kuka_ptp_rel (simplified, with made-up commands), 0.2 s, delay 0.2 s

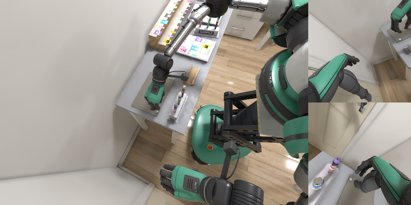R joints 94 22 -102 85 102 -41 -20, 501 73 905, -1 1 -100, 24 97 1, 17, tips 15 30 125, 24 63 125, 6 63 125, -10 40 66, -21 39 59. L joints -4 42 35 143 54 -102 16, 356 347 1017, 0 0 -100, -100 0 0, 96, tips 15 12 123, 21 -106 124, 4 -106 125, -13 -107 122, -28 -104 102. Torso joints 268. Base. Camera 405 320 1537, 17 -36 -92, -97 -22 -10

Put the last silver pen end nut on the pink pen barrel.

R: PTP_REL {A1 -2.97, A2 -2.92, A3 0.78, A4 -6.50, A5 3.36, A6 -1.84, A7 -9.24}
L: PTP_REL {A1 -0.04, A2 -0.01, A3 -0.06, A4 0.00, A5 -0.06, A6 0.04, A7 0.00}
